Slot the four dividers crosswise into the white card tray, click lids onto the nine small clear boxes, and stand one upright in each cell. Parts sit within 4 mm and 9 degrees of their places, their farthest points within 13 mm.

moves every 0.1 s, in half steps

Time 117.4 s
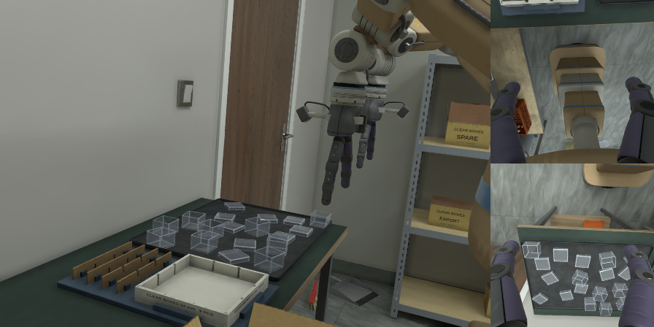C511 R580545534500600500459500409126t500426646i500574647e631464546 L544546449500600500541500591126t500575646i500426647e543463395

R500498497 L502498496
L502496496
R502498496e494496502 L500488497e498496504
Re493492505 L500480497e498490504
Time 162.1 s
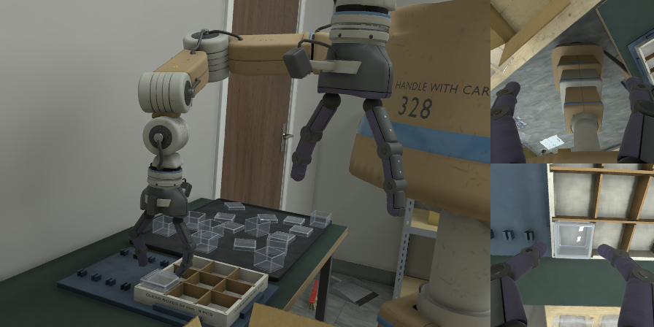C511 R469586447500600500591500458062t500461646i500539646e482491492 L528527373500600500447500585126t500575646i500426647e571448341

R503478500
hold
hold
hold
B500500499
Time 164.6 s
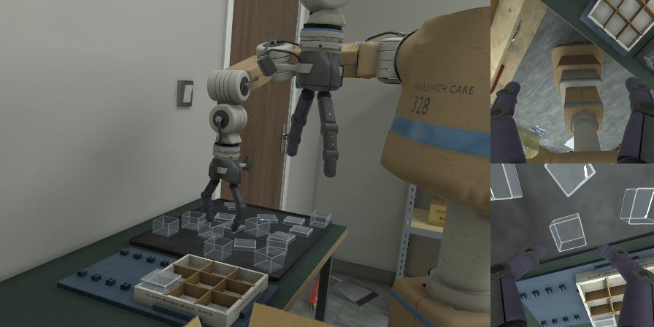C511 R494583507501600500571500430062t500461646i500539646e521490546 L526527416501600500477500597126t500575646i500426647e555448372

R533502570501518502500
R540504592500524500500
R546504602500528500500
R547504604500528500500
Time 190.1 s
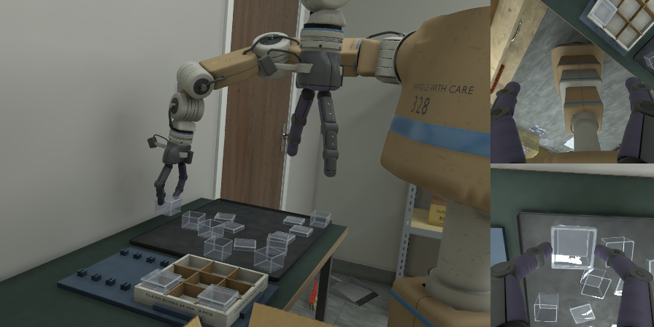C511 R458580535485599507541500591048t500468645i500533645e518486540 L526527416501600500477500597126t500575646i500426647e555448372

R527494407
R531496395
R531496392
R532498396499500498500
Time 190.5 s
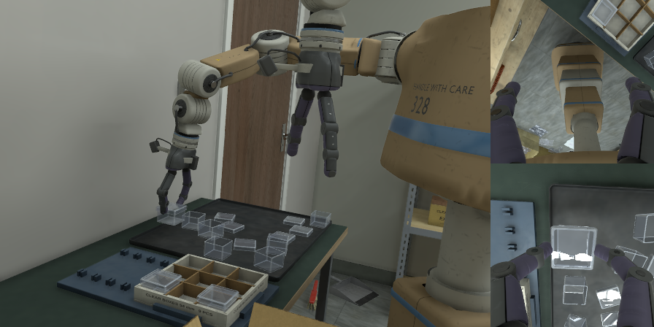C511 R464579514485599507541500591048t500468645i500533645e516485534 L526527416501600500477500597126t500575646i500426647e555448372

R532498394
R531498395
R531498392
R531498392
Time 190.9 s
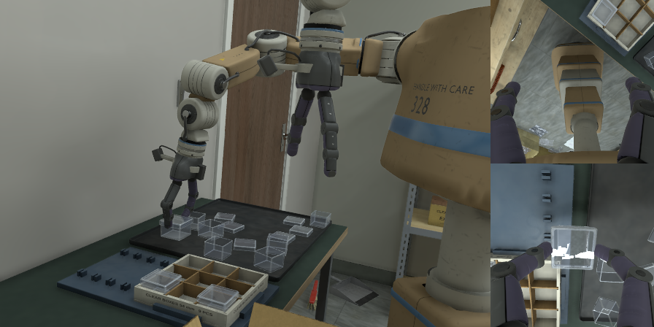C511 R470580490485599507541500591048t500468645i500533645e513487521 L526527416501600500477500597126t500575646i500426647e555448372

R531496395
R531496392
R531498395
R531498395
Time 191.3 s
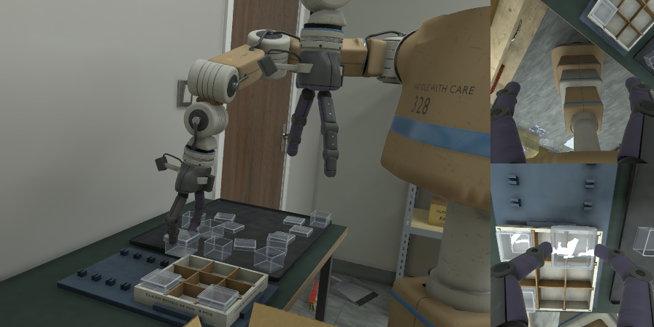C511 R476580468485599507541500591048t500468645i500533645e513488503 L526527416501600500477500597126t500575646i500426647e555448372

R532496394
R530496400
R528498409
R521498433498502501500
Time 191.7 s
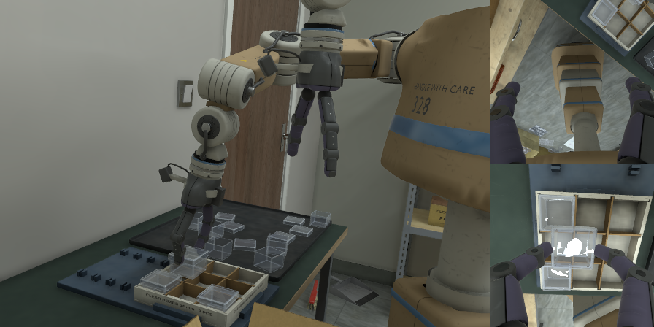C511 R482580446485599507541500591048t500468645i500533645e519490482 L526527416501600500477500597126t500575646i500426647e555448372

R514496458
R509496481
R505498497
hold
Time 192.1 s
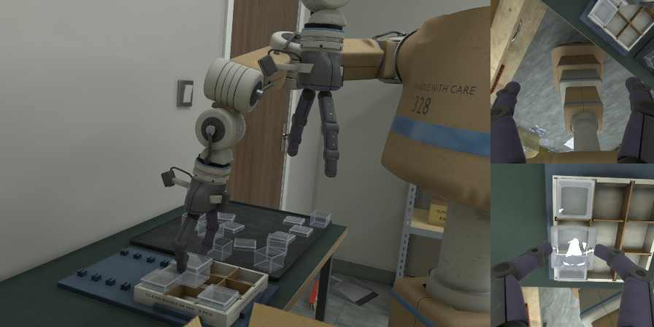C511 R483580440485599506542500591048t500468645i500533645e522491476 L526527416500600500477500597126t500575646i500426647e555448372

hold
hold
hold
hold
R503496505
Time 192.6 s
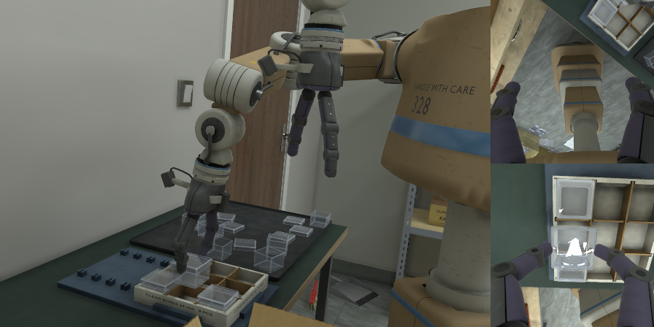C511 R483580440485599506542501591048t500468645i500533645e522491476 L526527416501600500477500597126t500575646i500426647e555448372

R502498506
hold
hold
hold
R504512502500498497500
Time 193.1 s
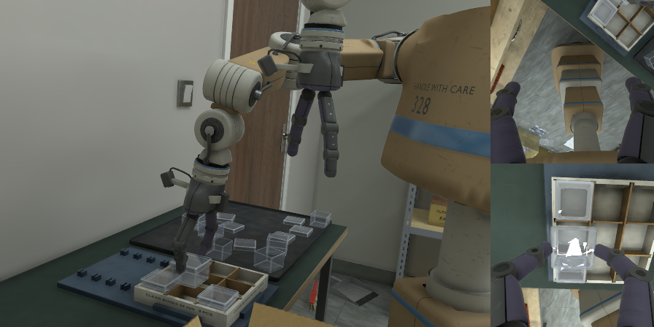C511 R483580440485599506542501591048t500468645i500533645e522491477 L526527416501600500477500597126t500575646i500426647e555448372

R504528502
R504538502
R504542502
R504536502
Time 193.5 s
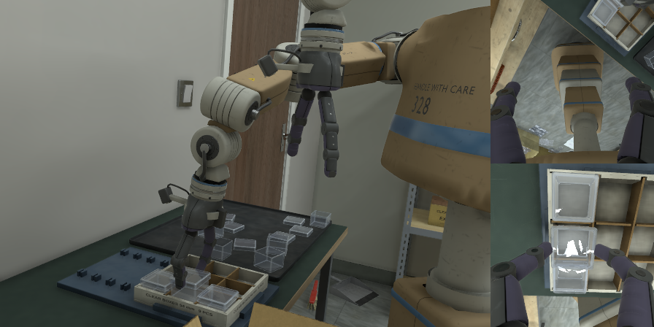C511 R483589440487599506541500591048t500468645i500533645e525498473 L526527416501600500477500597126t500575646i500426647e555448372

R504522502t500517495i500475494
Rt500506499i500491499
Rt500499500i500501500
Rt500497500i500503500
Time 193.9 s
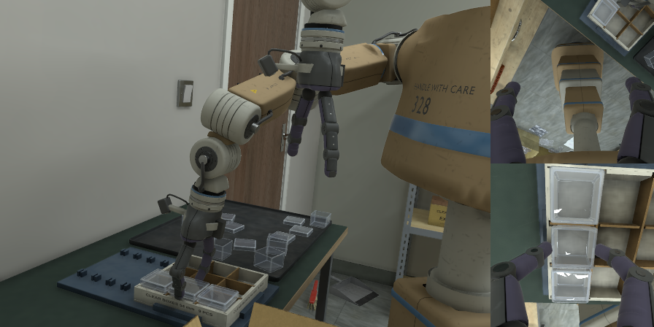C511 R483592440486599506541500591051t500468646i500535646e527500471 L526527416500600500477500597126t500575646i500426647e555448372

R505492504t500495500i500504500
R505478504t500493500i500505500
R506462508500502500500i500503500
R506460530500508500500t500497500
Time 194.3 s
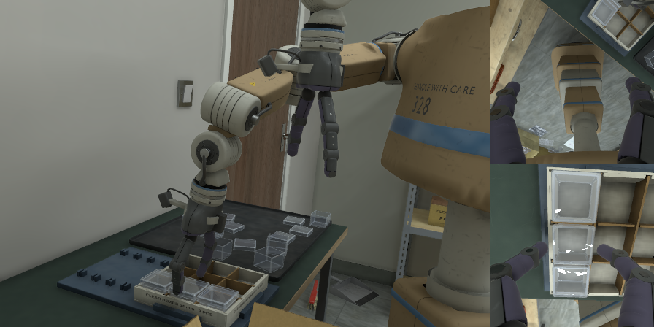C511 R483588440486599506541500591062t500461646i500539646e525497474 L526527416501600500477500597126t500575646i500426647e555448372

R508466553499514498500
R510480579498520497500i500500501e456474590
R511494598498526497500e463480600
R512502607498528497500e471488601
